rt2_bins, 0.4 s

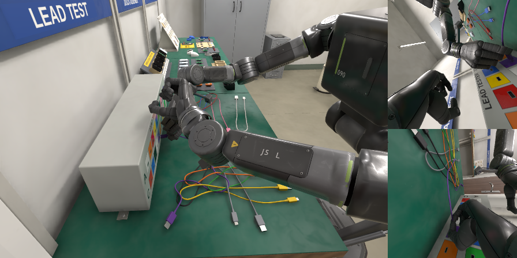R 646 20 35, 63 15 -77, -23 97 0, 0, tips 18 43 105, 19 53 106, 7 46 62, -10 43 56, -22 42 50. L 654 88 210, 89 -45 2, 44 87 -22, 9, tips 18 -30 107, 18 -64 108, 6 -44 74, -10 -41 66, -21 -39 59. Base. Camera 568 561 431, -2 -83 -56, -100 3 -2

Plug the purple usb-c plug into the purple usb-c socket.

0 126 128 127 128 128 128 255 128 128 128 128 128 128 128 128 128 128 128 128 128 128 128 128 128 128 128 128 128 230 128 128 128 128 128 128 128 128 128 128 128 128 128 128 128 128 128 128
